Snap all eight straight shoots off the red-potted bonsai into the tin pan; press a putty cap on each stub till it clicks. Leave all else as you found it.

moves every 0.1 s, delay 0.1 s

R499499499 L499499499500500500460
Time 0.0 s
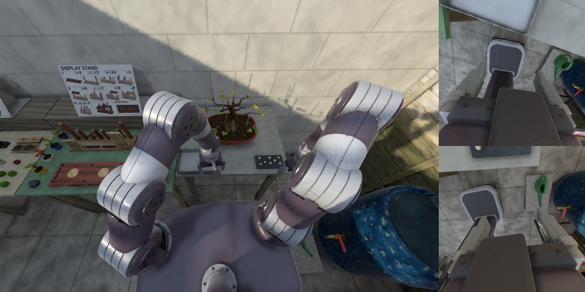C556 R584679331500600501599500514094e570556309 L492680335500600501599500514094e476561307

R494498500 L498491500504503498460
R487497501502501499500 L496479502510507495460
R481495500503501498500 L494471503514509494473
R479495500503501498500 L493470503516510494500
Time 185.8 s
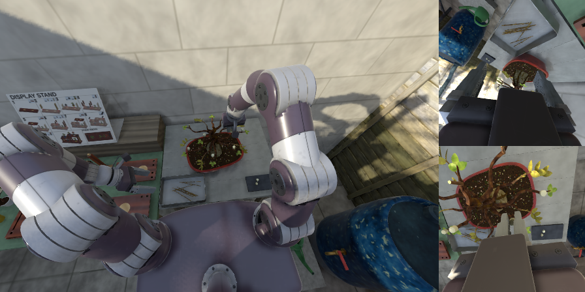C556 R511651379493596525598502521012e531550314 L426668316561577518449522583094e412562287

R459472530502489499500
R461474529501490500500
R465479525501492500500
R478489515501495500500
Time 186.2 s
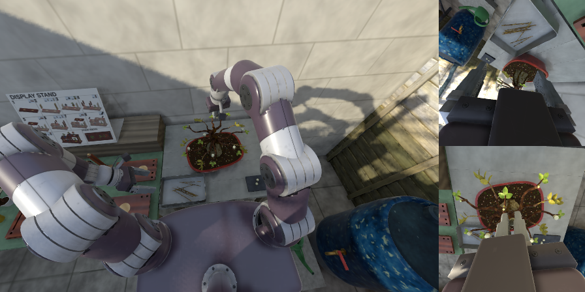C556 R494640391490596525593500536012e524553318 L426668316561577518449522583094e412562287

R492498506
R500501500501499501500
hold
hold
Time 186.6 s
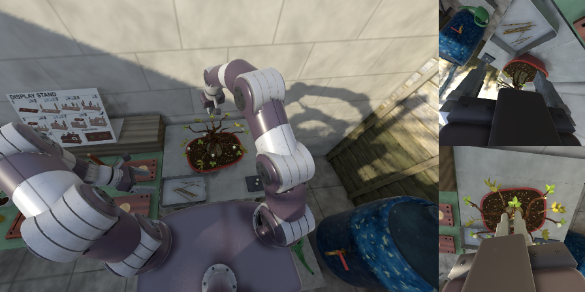C556 R490639393489596525592500539012e521556321 L426668316561577518449522583094e412562287

hold
R501506499
R502512499
R502513499
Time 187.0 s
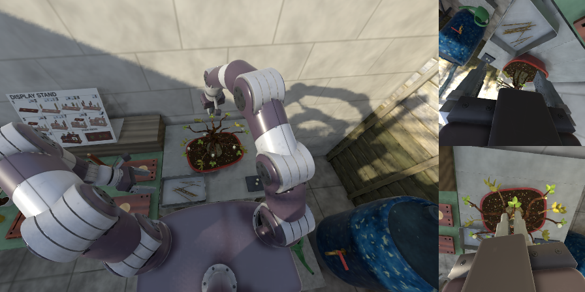C556 R490641394489596525592500539012e521556321 L426668316561577518449522583094e412562287

R502509499
R501506498
R501504498
R501504499
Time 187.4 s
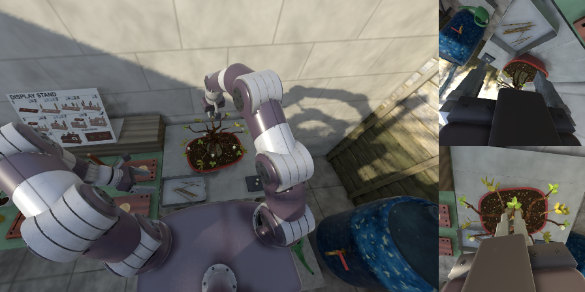C556 R490645393489596525592500539012e521558322 L426668316561577518449522583094e412562287

R501504499
R501506499
R502508499
hold
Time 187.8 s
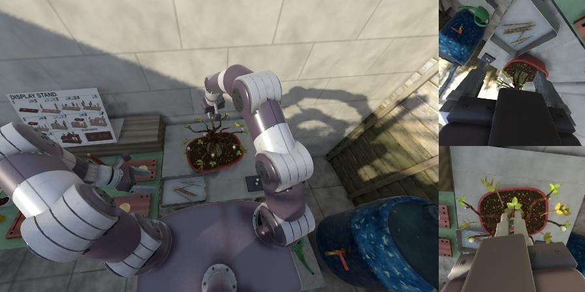C556 R490646394489596526592500539012e520558323 L426668316561577518449522583094e412562287

R501507499
hold
hold
R501504499
R501501499
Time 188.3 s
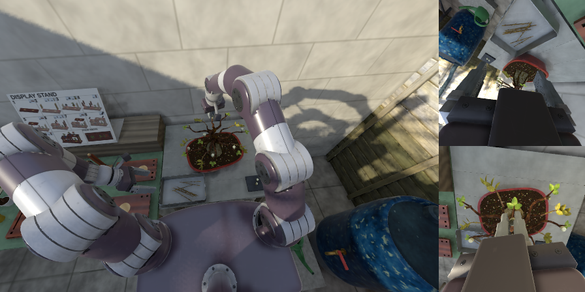C556 R490646394489596526592500539012e520559323 L426668317561577518449522583094e411562288

R501499499
R501498499
hold
hold
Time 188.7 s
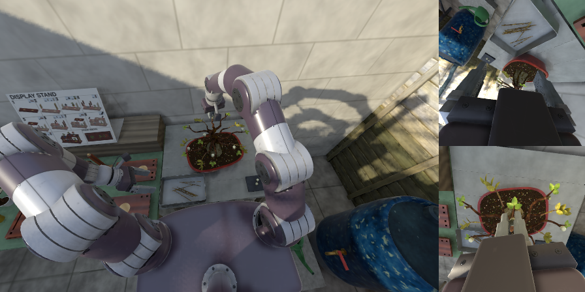C556 R490646394489596525592500539012e521559322 L426668316561577518449522583094e412562287

R501501499
R501503499500500500510
R501504499500500500506
hold
R501500500
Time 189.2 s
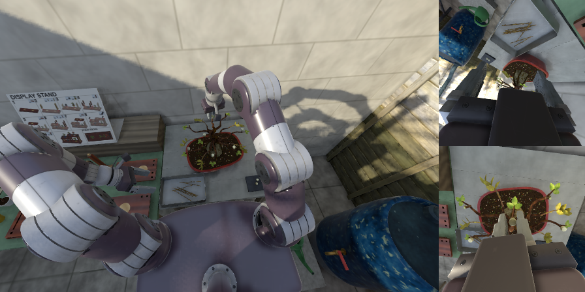C556 R490647394489596525592500539018e520559323 L426668316561577518449522583094e412562287

R501496499
R501485499
R503476496
R512483485500501500500
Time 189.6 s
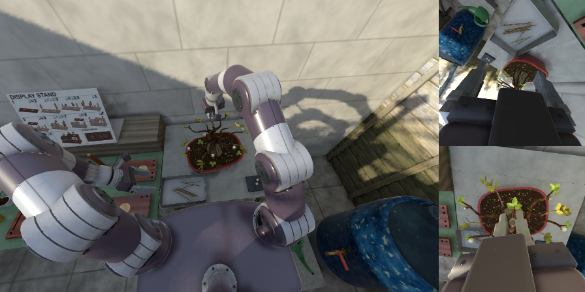C556 R490645394489596525592500539018e521558322 L426668316561577518449522583094e412561287

R523497472500502500500
R530511463499503500500
R532520460499504500500
R533525459499504500500
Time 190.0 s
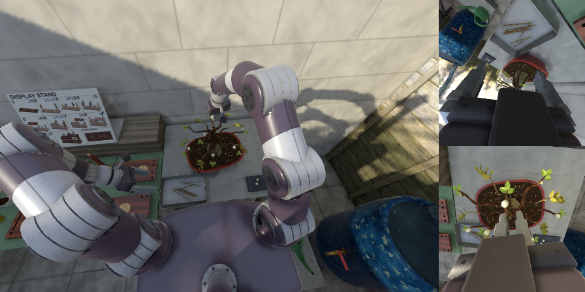C556 R497643384490596526593500537018e525551315 L426668316561577518449522583094e412562287

R533527459500505500500
R534527460500505500500
R534528461499506500500
R534530463499507500500e509501500
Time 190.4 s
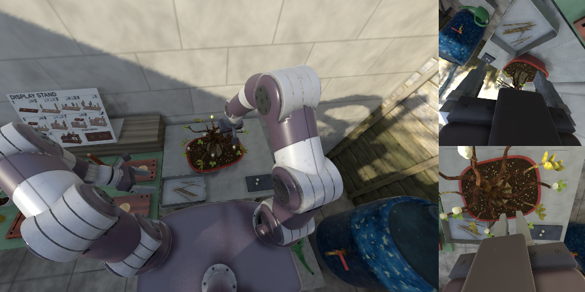C556 R511654368491596527595500531018e531548308 L426668316561577518449522583094e412562287

R535531465499507499500e509505505
R535533467500508500500e509509510
R535535470500510500500
R536537473500511500500
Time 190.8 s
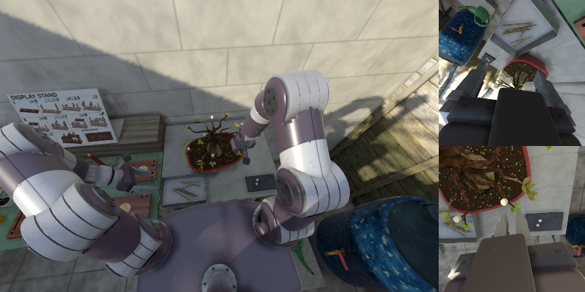C556 R525668354494596527598500520018e534550310 L426669317561577518449522583094e411562288

R537539477499512500500
R536542481500512500500
R534544485500512499500
R533546488500513499500
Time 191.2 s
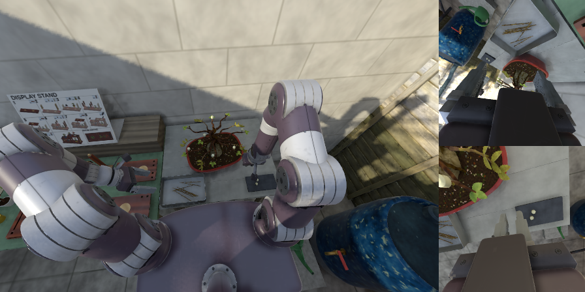C556 R539685345498596527600501504018e541561319 L426669317561577518449522583094e411562288

R531546491500513499500
R528546493500511499500e524549527 Le501500500
R523543494501509499500
R514530497501506499500
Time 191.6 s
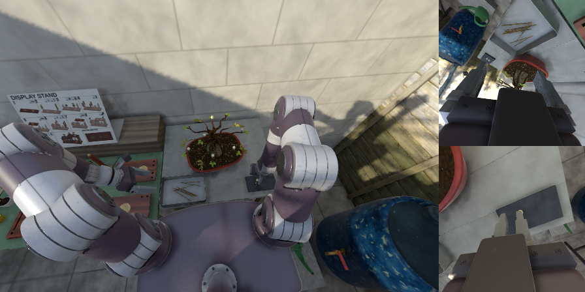C556 R552705341503596527599500487018e551580330 L426669317561577518449522583094e411562287

R505513499
R501503499
R500500499500500500500
hold
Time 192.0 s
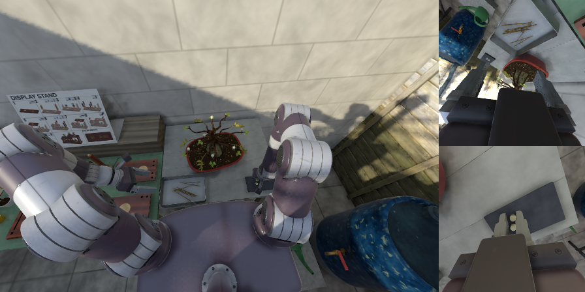C556 R555713340505596527598500482018e554589333 L426669316561577518449522583094e411562287

hold
R500509501
R500518500
R500517499
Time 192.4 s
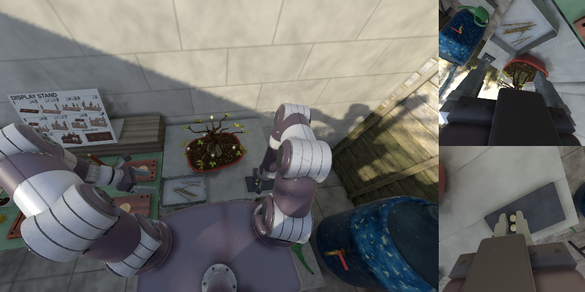C556 R555714340505596527598500482018e554590334 L426669317561577518449522583094e411562287

R501510499
R501504500
R500501499
hold
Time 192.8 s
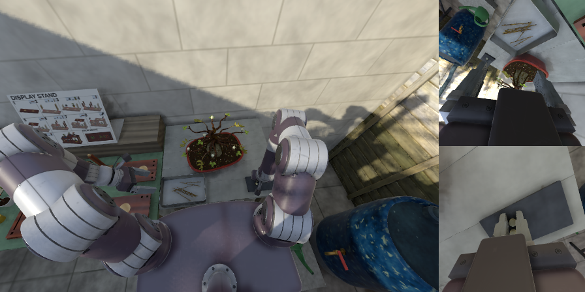C556 R555720340505596527598500482018e555596335 L426669316561577518449522583094e411562287

R500499499500500500482
hold
hold
hold
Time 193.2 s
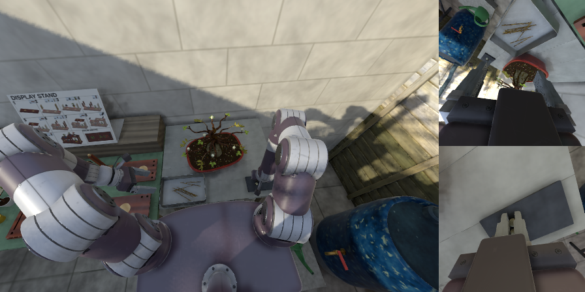C556 R555720340505596527598500482013e555596335 L426669317561577518449522583094e411562287

R501494500
R501485500
R497473502500499500500
R490460508500496500500
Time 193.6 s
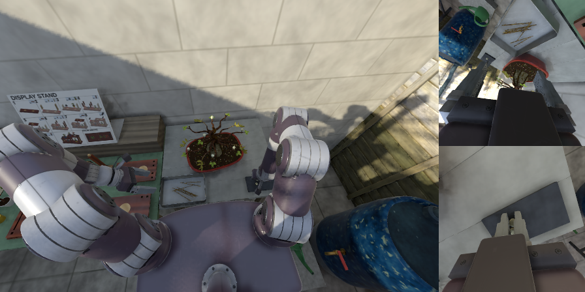C556 R555716340505596527598500482013e555593334 L426669316561577518449522583094e411562287

R484453514500493500500
R480452518500491500500
R479454519500491500500
R479454520500491500500
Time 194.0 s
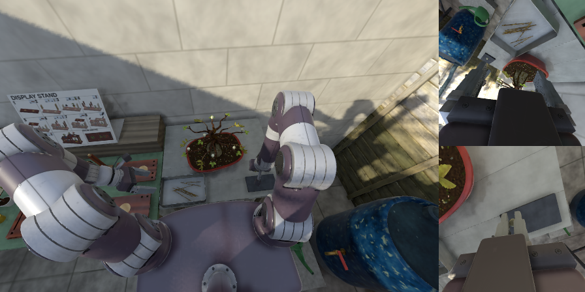C556 R549697347503596528600499492013e548575329 L426669317561577518449522583094e411562287

R478454522500491501500
R478455524499492501500
R477457526499492500500
R476459528500492500500e489479479
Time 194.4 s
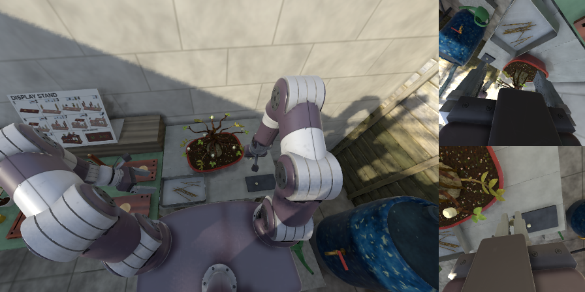C556 R539678356499596527600500503013e542558320 L426669317561577518449522583094e411562287

R474462532500493500500e489486484
R473465535500493500500
R473469539500494500500
R474474541500494500500
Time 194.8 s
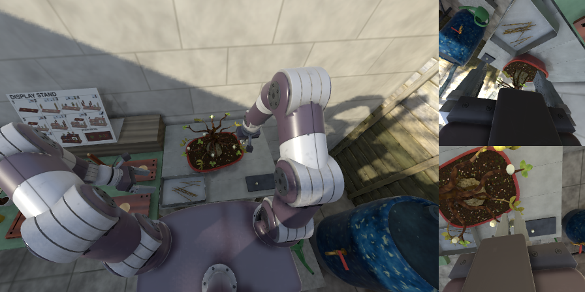C556 R529661370497596527599499514013e537550314 L426668317561577518449522583094e412561287

R474477543501495501500
R475478545501496501500
R477481546501496500500
R478483547501497500500
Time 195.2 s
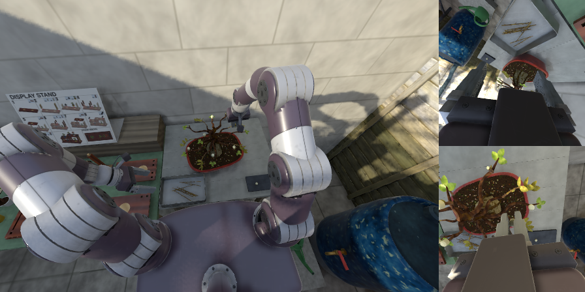C556 R518652388495596526598500520013e533553319 L426668316561577518449522583094e412562287

R479487547501498501500
R481490545501498501500
R486495534
R493500518
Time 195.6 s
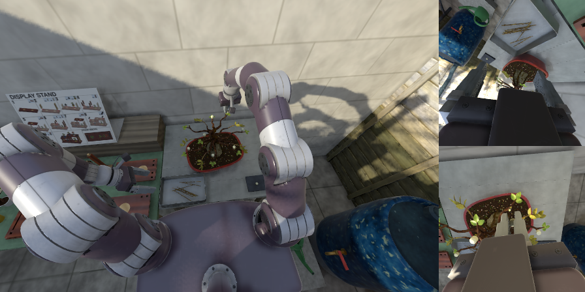C556 R509647406494596525597500524013e529562329 L426668316561577518449522583094e412561287

R499502505
R501501499
hold
hold
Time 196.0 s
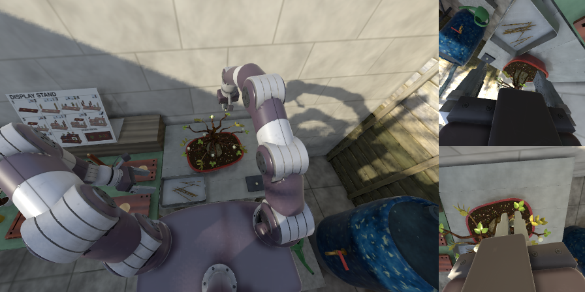C556 R508648409493596527597500524013e528566332 L426668316561577518449522583094e412561287

hold
R501507498
R501513496
R500513496
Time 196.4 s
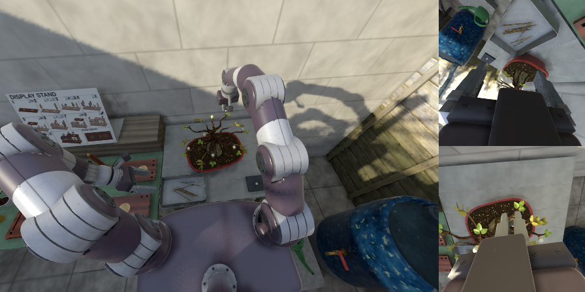C556 R508650409493596526597500524013e528566332 L426668316561577518449522583094e412561287

R500509498
R501506499
R501504499
R501503499
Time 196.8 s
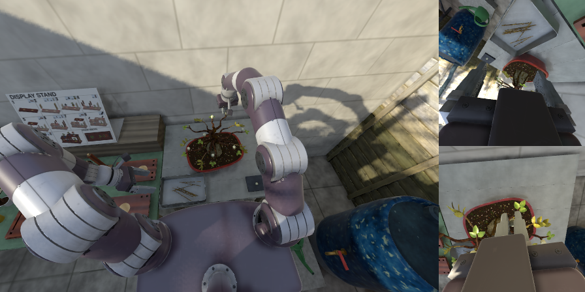C556 R507654409493596527597500524013e527568333 L426668316561577518449522583094e412561287

R501504499
R501506498
R501507498
R501508498
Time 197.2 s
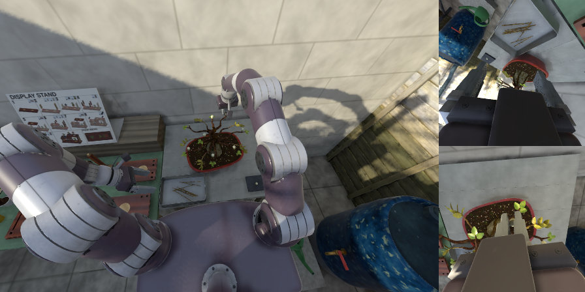C556 R507655409493596527597500524013e527568334 L426668316561577518449522583094e412562287

hold
hold
R501504499
R501501499
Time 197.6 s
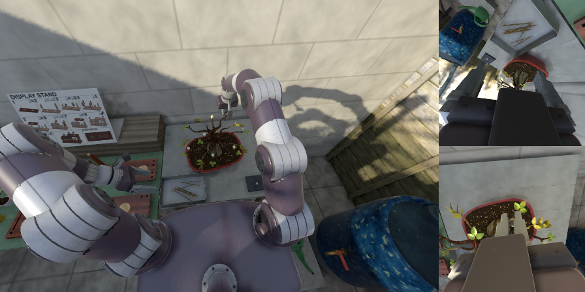C556 R507655409493596527597500524013e527569334 L426668317561577518449522583094e412562287

R501500499
R501498499
hold
hold
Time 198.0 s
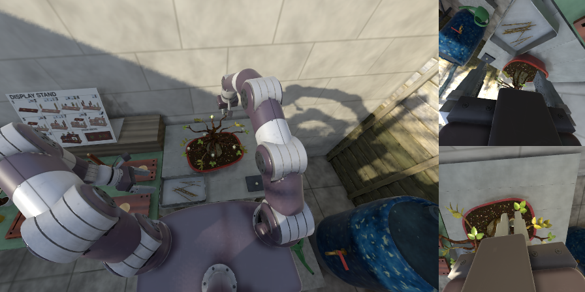C556 R507655409493596526597501524013e527569333 L426668316561577518449522583094e412561287

R501501499
R501503499500499499510
R501504499500499499506
R501500500501500500500
R501487500
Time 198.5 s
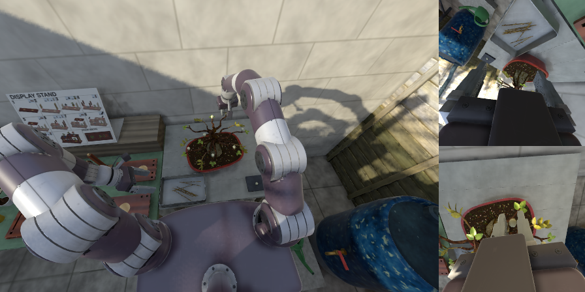C556 R507656409494596526597500524019e527569334 L426668316561577518449522583094e412561287

R503476496
R510478484500501500500
R519490469500502500500
R526503460500503500500
